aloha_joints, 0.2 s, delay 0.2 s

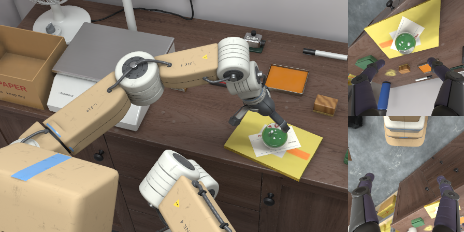R joints 129 -12 -88 89 -84 36 104, 284 19 218, 0 0 -100, 0 100 0, 126, tips 0 -74 146, 0 74 147. L joints 104 18 -97 47 -78 -6 44, 615 297 141, 39 10 -92, -26 97 0, 88, tips 0 53 146, 0 -52 147. Torso joints 433. Camera 127 -417 1190, 20 61 -77, 90 -42 -10
[1.818, 0.309, -1.685, 0.818, -1.365, -0.111, 0.759, 0.70, 0.000, 0.053, 0.146, 0.000, -0.052, 0.147, 2.250, -0.213, -1.533, 1.553, -1.468, 0.621, 1.811, 1.00, 0.000, -0.074, 0.146, 0.000, 0.074, 0.147, 0.433]

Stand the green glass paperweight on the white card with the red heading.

done
